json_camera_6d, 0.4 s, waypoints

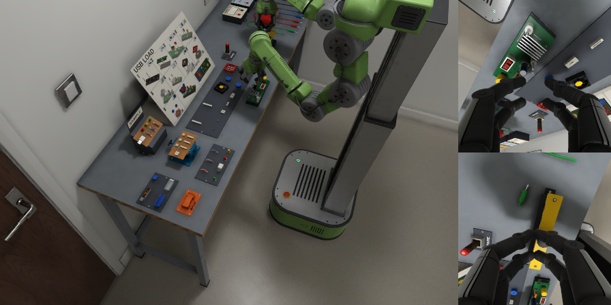R 172 -595 1669, 1 58 81, 99 12 -10, 0, tips 18 -7 146, 18 6 146, -18 6 146, -18 -8 146. L 95 -333 1519, -8 26 96, -96 23 -14, 27, tips 18 22 146, 18 -21 146, -18 -21 146, -18 21 146. Base. Camera 1997, -1 -58 -81
{"right": {"position": [0.172, -0.595, 1.669], "rotation": [0.152, -0.803, 0.576, 0.988, 0.119, -0.096], "gripper": 0.000, "thumb": [0.018, -0.007, 0.146], "index": [0.018, 0.006, 0.146], "middle": [-0.018, 0.006, 0.146], "ring": [-0.018, -0.008, 0.146]}, "left": {"position": [0.095, -0.333, 1.519], "rotation": [0.254, 0.939, -0.234, -0.964, 0.227, -0.137], "gripper": 0.027, "thumb": [0.018, 0.022, 0.146], "index": [0.018, -0.021, 0.146], "middle": [-0.018, -0.021, 0.146], "ring": [-0.018, 0.021, 0.146]}, "base": [0.000, 0.000, 0.000]}

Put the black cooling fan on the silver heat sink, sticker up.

{"right": {"position": [0.172, -0.596, 1.669], "rotation": [0.152, -0.803, 0.576, 0.988, 0.119, -0.096], "gripper": 0.000, "thumb": [0.018, -0.004, 0.145], "index": [0.018, 0.003, 0.145], "middle": [-0.018, 0.002, 0.144], "ring": [-0.018, -0.004, 0.144]}, "left": {"position": [0.054, -0.338, 1.528], "rotation": [-0.023, 0.933, -0.360, -1.000, -0.026, -0.005], "gripper": 0.060, "thumb": [0.018, 0.037, 0.146], "index": [0.018, -0.038, 0.146], "middle": [-0.018, -0.038, 0.146], "ring": [-0.018, 0.038, 0.146]}, "base": [0.000, 0.000, 0.000]}
